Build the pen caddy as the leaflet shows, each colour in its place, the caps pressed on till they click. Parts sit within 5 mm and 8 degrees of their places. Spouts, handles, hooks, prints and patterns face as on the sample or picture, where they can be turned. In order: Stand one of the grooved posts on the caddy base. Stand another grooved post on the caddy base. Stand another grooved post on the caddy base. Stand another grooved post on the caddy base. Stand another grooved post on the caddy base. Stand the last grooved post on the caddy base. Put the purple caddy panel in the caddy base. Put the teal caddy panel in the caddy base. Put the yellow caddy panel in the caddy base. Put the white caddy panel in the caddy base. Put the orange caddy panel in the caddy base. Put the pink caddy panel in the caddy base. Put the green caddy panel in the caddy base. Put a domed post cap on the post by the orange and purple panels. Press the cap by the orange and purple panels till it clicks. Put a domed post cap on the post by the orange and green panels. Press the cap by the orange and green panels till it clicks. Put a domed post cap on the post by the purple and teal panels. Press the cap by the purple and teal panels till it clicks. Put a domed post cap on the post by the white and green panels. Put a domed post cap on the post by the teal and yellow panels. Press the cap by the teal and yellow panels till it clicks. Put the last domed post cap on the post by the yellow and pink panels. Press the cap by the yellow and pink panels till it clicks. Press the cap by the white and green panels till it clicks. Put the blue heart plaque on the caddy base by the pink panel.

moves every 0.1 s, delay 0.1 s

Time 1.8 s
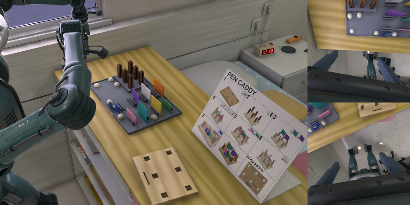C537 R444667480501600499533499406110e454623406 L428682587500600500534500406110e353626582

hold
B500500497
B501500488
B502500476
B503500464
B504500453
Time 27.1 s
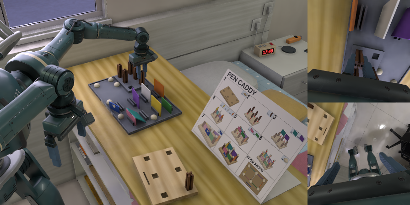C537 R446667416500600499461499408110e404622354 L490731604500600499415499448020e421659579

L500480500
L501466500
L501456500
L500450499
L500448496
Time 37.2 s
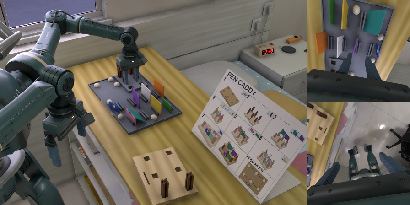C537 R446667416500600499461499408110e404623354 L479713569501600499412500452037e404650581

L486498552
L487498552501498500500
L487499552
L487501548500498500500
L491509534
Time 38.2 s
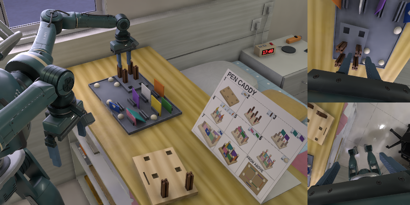C537 R446667416500600499461499408110e404623354 L469717608501600499414500448037e400650581

hold
hold
hold
L500500499
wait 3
L500509501500499500500
L500518502500498501500
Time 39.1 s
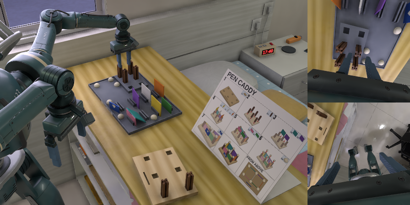C537 R446667416500600499461499408110e404623354 L469717608501600499414501448037e400650581

L500522502
L500523501
L500521500
L500518499
L500511500e501506501
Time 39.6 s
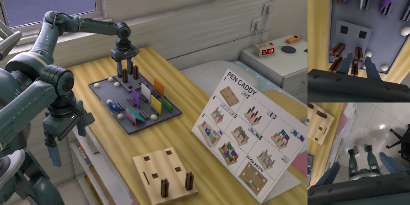C537 R446667416500600499461499408110e404623354 L469728608500600499415500447037e403652581

hold
hold
L500500500500500500463
L500500500
hold
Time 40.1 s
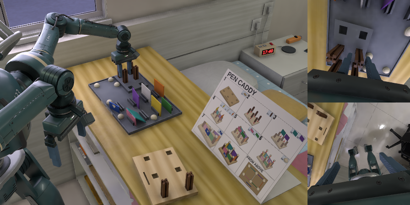C537 R446667416500600499461499408110e404623354 L469731608500600499415500447037e403654581

hold
hold
hold
L500498500
L500490500
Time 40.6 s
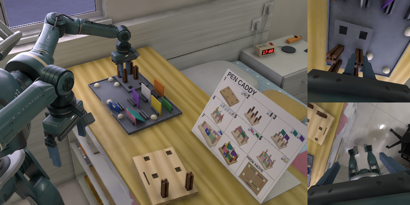C537 R446667416500600499461499408110e404623354 L469731608500600499415500447020e403654581

L500481500
L500469500
L500458498
L501453493
L504455486
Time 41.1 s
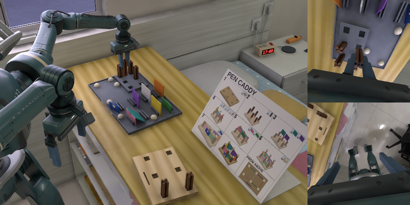C537 R446667416500600499461499408110e404623354 L469715608500600499415500447019e400651581

L508470470500501500500
L511487455500502500500
L513499448500503500500
L513503447
L513504447499502500500
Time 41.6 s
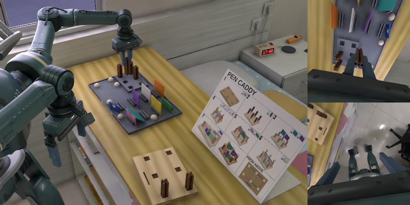C537 R446667416500600499461499408110e404623354 L474704587500600500414501449019e399647580

L513504447499503500500
L513504448
L513503448500502500500
L513503448500503500500
L513503448
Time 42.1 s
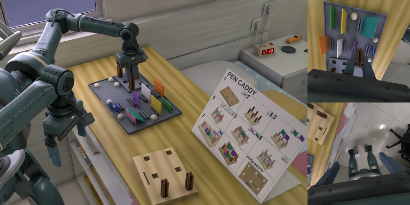C537 R446667416500600499461499408110e404623354 L481706558500600501412501453019e407649580

L513504448499502500500
L513504447499502500500
L514503447500502500500
L513503447500503500500
L513504448
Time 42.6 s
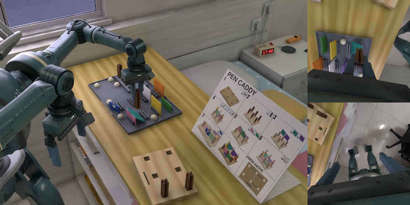C537 R446667416500600499461499408110e404623354 L487708529500600500410500457019e427659577

L513504448499502500500
L513503448500502500500e545526471
L513503448500503500500e543521467
L513503448
L513503448500502500500
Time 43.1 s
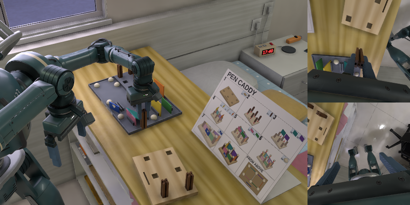C537 R446668416500600499461499408110e404622354 L494710501500600500408500461019e451673563

L513503447500503500500e535506458
L513504447e530496461
L513504448499502499500e527493459
L513507449499503499500
L510519458
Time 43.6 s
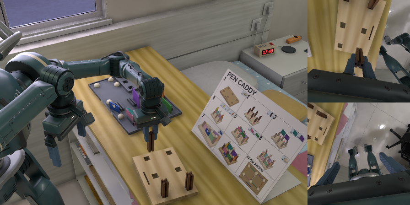C537 R446667416500600499461499408110e404623355 L500712472500600501406500465019e469676540

L507531470500501500500
L504530485
L501522495
L500511500
hold
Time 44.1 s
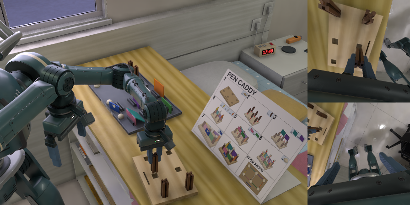C537 R446667416500600499461499408110e404623355 L503725461500600501406500466019e473681528

L500500500
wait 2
L501503497499500500500
L502505494
L502505495499500499500
L501504498
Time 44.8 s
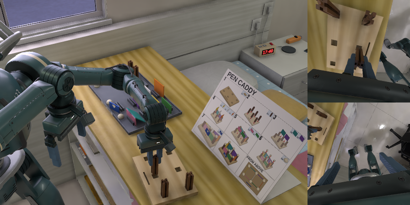C537 R446667416500600499461499408110e404623354 L503726459500600500406500466019e473682527

L500503501
L500503501
L500504500
L500505500
L500506500
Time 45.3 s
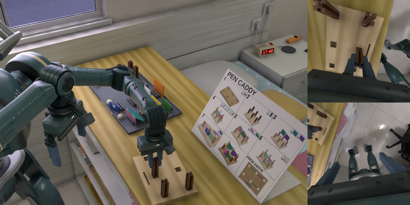C537 R446667416500600499461499408110e404623354 L503728459501600499406501466019e473683527

L500508500
L499511500
L499514500
L499515501
L499516501
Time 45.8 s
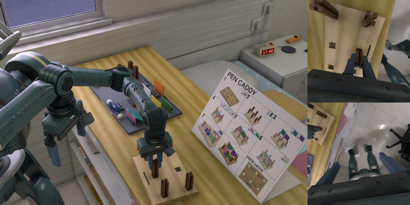C537 R446667416500600499461499408110e404623354 L503730459502600499406501466019e472684528

L499514501
hold
hold
L499506501
L499501501501500502514
L499500501
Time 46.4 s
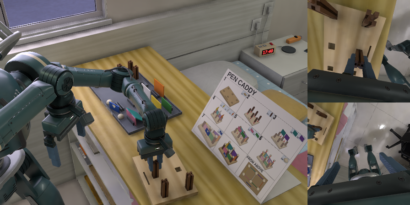C537 R446667416500600499461499408110e404623354 L503732459502600499406501466020e472685528

hold
hold
L500498500
L501487500
L500474502
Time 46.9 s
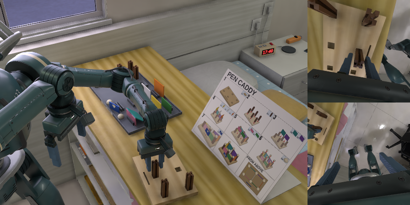C537 R446667416500600499461499408110e404623354 L503731459500600499406500466034e472685527

L498466513
L496467527500499500503e495482523
L494477540
L492491548500498500500
L491498552
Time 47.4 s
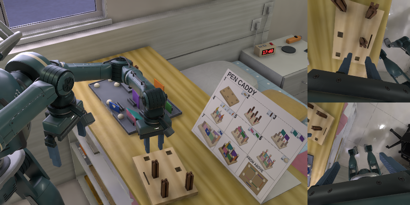C537 R446667416500600499461499408110e404623354 L502716470501600499406500465037e470677537

L492498552500498500500
L492499551500498501500
L492499552501498500500
L492499552501498500500
L492498552500498500500
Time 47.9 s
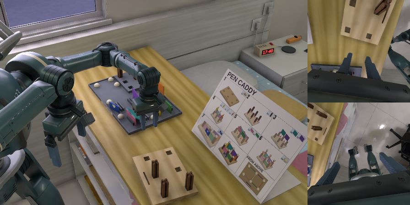C537 R446667416500600499461499408110e404623354 L498716498501600499408500462037e455673559

L492498552500498501500
L492499552
L492499552500498500500
L492498551500498500500
L492498552501498500500
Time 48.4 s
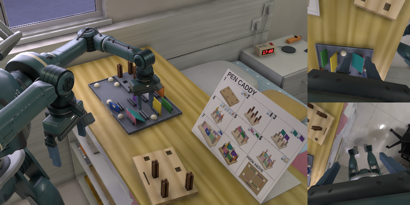C537 R446667416500600499461499408110e404623354 L494715527501600499409500458037e435664574

L492499552501498500500
L492499551500498500500e471489508
L492498551500498500500
L492498552500498500500
L492499552501498500500
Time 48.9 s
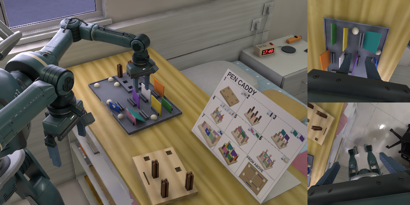C537 R446667416500600499461499408110e404623354 L490714555501600499411500455037e419657580

L492499552501498500500
L492499552
L492498552500498500500
L492498552501497500500
L492498552
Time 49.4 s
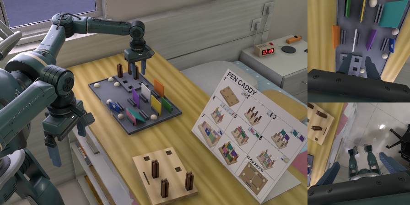C537 R446667416500600499461499408110e404623354 L486713584501600499412500452037e411653581

L492498552501498500500
L492499551500498500500
L493502547500498500500
L496510532
L498516517
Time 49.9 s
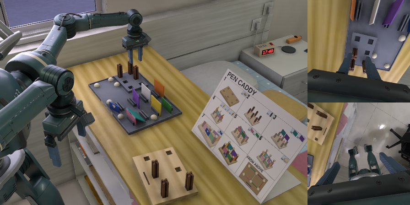C537 R446667416500600499461499408110e404623354 L483713611501600499414500449037e414655580

L500512506
hold
hold
hold
L500509499
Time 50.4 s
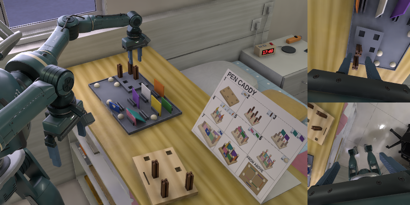C537 R446667416500600499461499408110e404623354 L482717616501600499414500448037e416656580

L500518499500499500500
L501522500
L500522500
L500521500
L500518500
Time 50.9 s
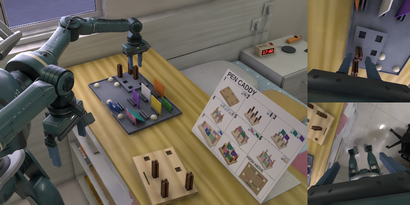C537 R446667416500600499461499408110e404623354 L482726616501600499415500448037e417657580

L500510500
hold
hold
L500500500500500501463
hold
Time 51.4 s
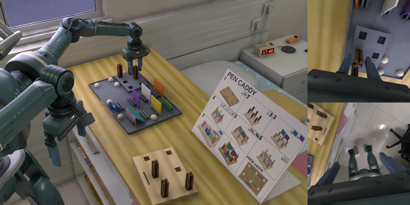C537 R446667416500600499461499408110e404623354 L482731616501600499415501448037e418658580

hold
hold
hold
L500500500
L500499500
L500491500
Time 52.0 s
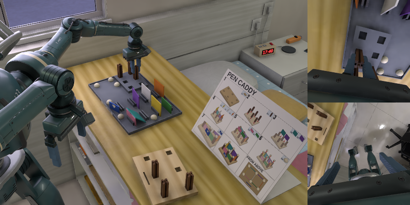C537 R446667416500600499461499408110e404623354 L482731616500600499415500448019e419658580

L500480500
L500467500
L501458498e492496500
L503456489e491497500
L507460477500501500500
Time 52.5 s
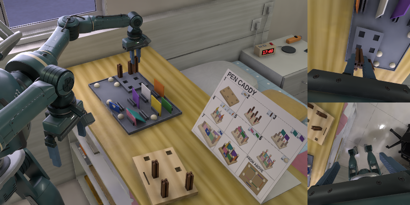C537 R446667416500600499461499408110e404623354 L482715615500600499415500448019e416656580

L512475463500502500500
L515492453500502500500
L516500448500502500500
L516502447499502500500
L516502447499502500500
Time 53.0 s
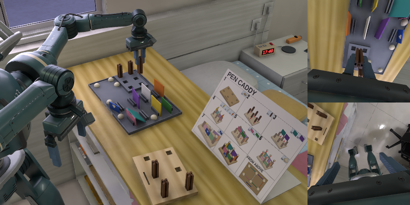C537 R446667416500600499461499408110e404623355 L489706592500600500413501450019e414655580

L516502447499502500500
L517502447500503500500
L516502448
L516502448499502500500
L516502448499502500500
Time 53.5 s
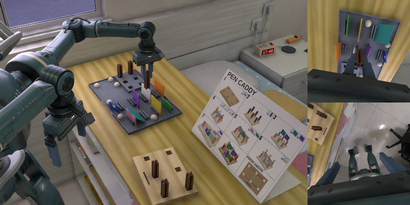C537 R446667416500600499461499408110e404623355 L497707563500600500411500454019e422658579

L516502448500502500500
L516502448500502500500
L516502448499503500500
L516502448
L516501448500502500500e536513477
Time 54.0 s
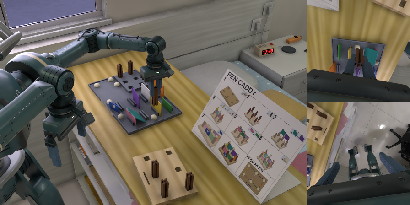C537 R446667416500600499461499408110e404623355 L505708534500600500409500458019e439666572

L516501448500502500500
L516501448500502499500
L516502448500502500500
L516502448500503500500
L516502448
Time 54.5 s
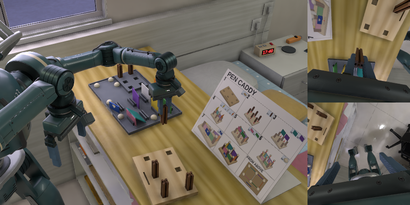C537 R446667416500600499461499408110e404623354 L514709506500600500408500461019e458673556

L516502448499502499500
L515502448499502500500
L515504448500502500500
L515509451500502500500e518499458
L512523463500502499500
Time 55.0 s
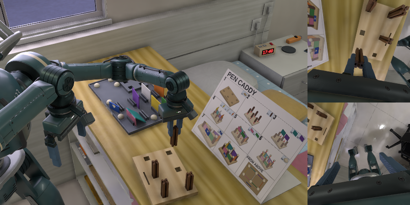C537 R446667416500600499461499408110e404623354 L521711477499600500406499465019e472676533

L507535477
L503534490
L501523497
L500512500
hold
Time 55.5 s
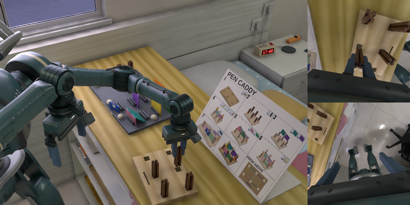C537 R446667416500600499461499408110e404623354 L524725468500600500406500466019e474681523

hold
hold
L502502496
L503504492
L502504494
L501504498
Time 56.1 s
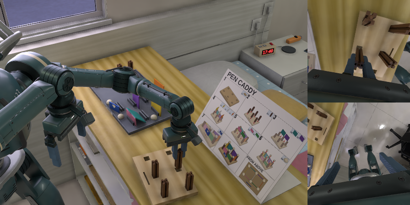C537 R446667416500600499461499408110e404623354 L525726467500600500406500466019e474682522

L500504500
L499504500
L499504500
L500504500
L500505500
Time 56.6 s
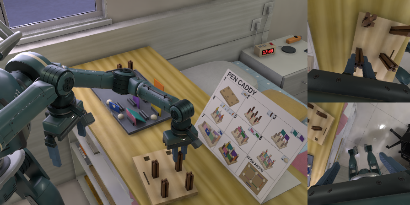C537 R446667416500600499461499408110e404623354 L525728466500600500406500466019e474683521

L500508500
L500511500
L499514501
L499516501
L499517501
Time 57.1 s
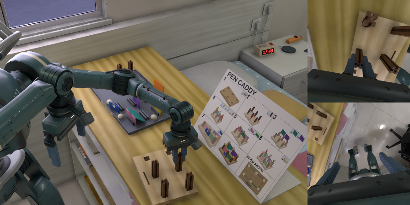C537 R446667416500600499461499408110e404623354 L525730466501600500406501466019e474684521

L499514501
L499514501
hold
hold
L499507501
L500502501501501501514
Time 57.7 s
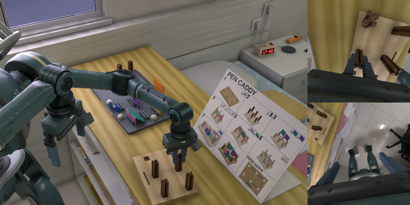C537 R445667416500600499461499408110e404623354 L525731466501600499406501466020e474684521

L500500501
hold
hold
L500497500
L500487501
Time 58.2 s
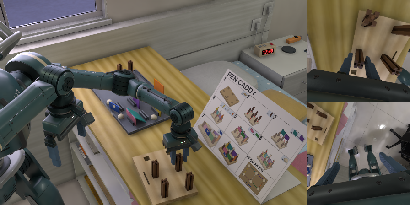C537 R446667416500600499461499408110e404623354 L525731466500600500406500467034e474684521

L498475504
L492470518500499500500
L486473533500498500503
L482484544e485493543
L479493548500498501500e479495547
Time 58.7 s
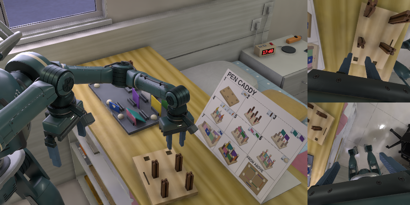C537 R446667416500600499461499408110e404623354 L521719476501600500406501465037e473680529

L478498549500498501500e475493547
L479498550500498500500e472494544
L479498550500498500500e469492542
L479498550500498501500
L478498549500498501500
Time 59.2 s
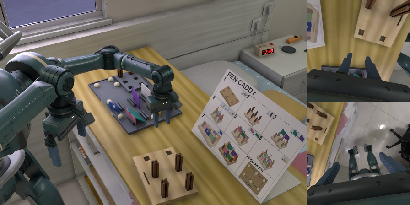C537 R446667416500600499461499408110e404623354 L510717504501600500407501462037e459676554

L478498549
L479498550500498500500
L479498550
L479498549500498500500
L479498550500498500500
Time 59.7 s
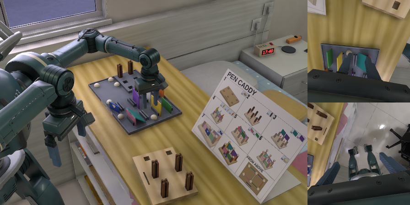C537 R446667416500600499461499408110e404623354 L498716531501600500409501459037e438667572

L479498549500498501500
L479497550500498501500
L479497550500498500500
L478498550500498500500e467483504
L478498549500498500500e468489503
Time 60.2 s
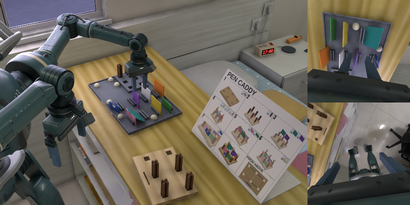C537 R446667416500600499461499408110e404623354 L487715558501600499410500456037e417653580

L479498549500498500500
L479498549501498500500
L479498549501498500500
L479497550500498500500
L479497550500498500500
